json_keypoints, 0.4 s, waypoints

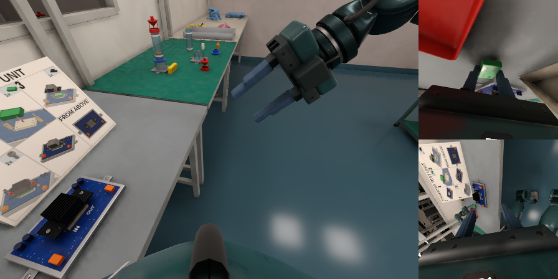R 379 -73 1086, 0 71 -71, -1 -71 -71, 56. L 153 511 827, 24 -48 -84, 96 23 14, 38. Base. Head 0 43. Camera 112 0 1248, 73 0 -68, 0 -100 0
{"right": {"points": [379.6, -158.4, 1170.6, 379.8, -46.3, 1113.0, 378.8, -100.2, 1058.9]}, "left": {"points": [125.0, 568.0, 928.7, 181.2, 517.1, 831.4, 125.7, 503.9, 823.2]}, "base": [0.0, 0.0, 0.000], "head": [0.000, 0.750]}

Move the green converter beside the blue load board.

{"right": {"points": [380.1, -159.0, 1170.5, 380.2, -47.0, 1113.0, 379.3, -100.9, 1058.8]}, "left": {"points": [125.3, 568.4, 922.6, 163.1, 512.8, 822.7, 143.7, 508.2, 819.9]}, "base": [-0.7, 0.5, 0.001]}
